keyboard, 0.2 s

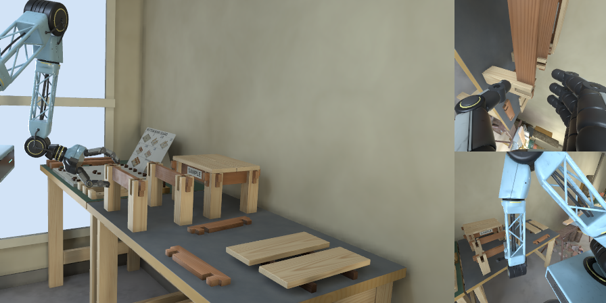R -442 348 1661, 91 35 21, 31 -93 18, 78, tips 0 -51 176, 30 50 178, 0 50 178, -30 49 178. Base. Camera 565, 1 15 99, 100 -5 0

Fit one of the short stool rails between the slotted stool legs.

> d36 r7 s34 k3 e3 j7
